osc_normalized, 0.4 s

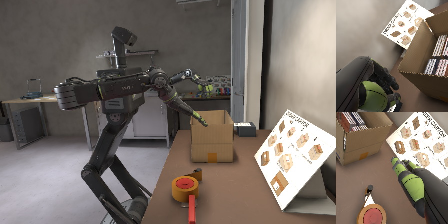R 400 -375 275, -15 4 -99, 86 51 -11, 30, tips 56 104 74, 27 144 97, 4 153 102, -17 145 98, -40 123 85. L 504 248 291, 23 -16 -96, -73 62 -27, 0, tips 15 -38 124, 21 -56 125, 4 -51 126, -13 -51 122, -27 -53 109. Base. Camera 513 -1125 528, -20 95 -23, 98 19 -7

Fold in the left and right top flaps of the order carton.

[0.278, 0.219, -0.116, 0.033, -0.103, 0.451, 0.39, 0.000, 0.000, 0.000, 0.000, 0.000, 0.000, 0.000, 0.000, 0.000, 0.000, 0.000, 0.000, 0.000, 0.000, 0.000, 0.075, -0.081, -0.090, 0.041, 0.072, -0.113, 0.99, 0.007, -0.098, -0.036, -0.006, 0.056, -0.017, 0.006, 0.024, -0.013, 0.000, 0.000, 0.000, 0.000, 0.000, 0.000, 0.000, 0.000, 0.000]
